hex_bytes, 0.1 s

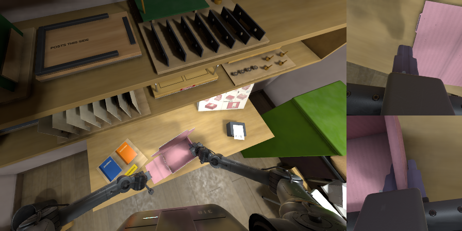R 145 950 117, -27 87 42, 84 0 54, 13. L -191 933 -110, -1 100 0, 84 0 54, 0. Base. Head -5 69. Camera 973, 0 93 36, 100 0 0

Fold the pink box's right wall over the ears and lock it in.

800800800800800800F6180380E864800800800FFF800800800800800
